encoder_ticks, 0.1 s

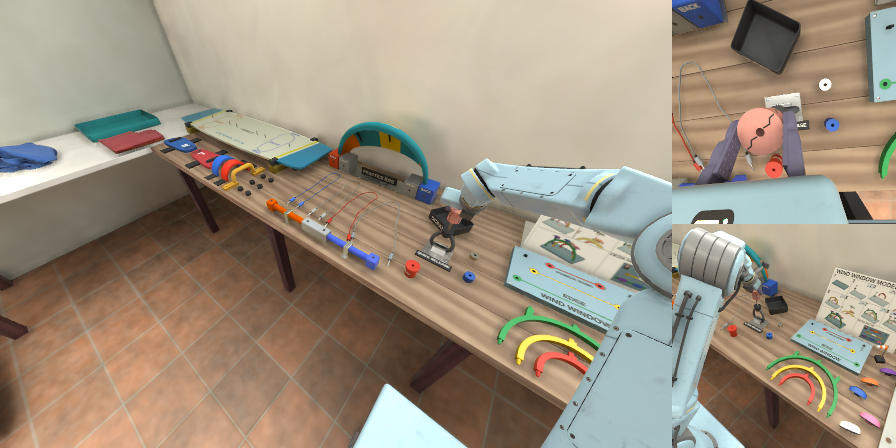R joints 2 36 42 90 -71 52 -131, 647 230 1017, 52 2 -85, 4 -100 0, 45. Torso joints 468. Base. Camera 5 235 1460, 58 44 -69, 60 -80 0
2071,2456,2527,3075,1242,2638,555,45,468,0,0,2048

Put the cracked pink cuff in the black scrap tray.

2080,2441,2545,3045,1264,2680,501,37,468,0,0,2048
